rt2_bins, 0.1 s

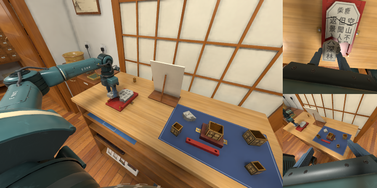R 287 -255 398, 64 44 -63, 61 -79 7, 110. L 455 483 79, 0 -1 -100, -14 -99 1, 47. Base. Head 32 36. Camera 103 46 465, 68 43 -59, 53 -85 0

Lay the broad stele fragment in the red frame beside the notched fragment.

0 128 128 128 128 128 128 0 128 128 128 128 128 128 168 128 128 128 128 128
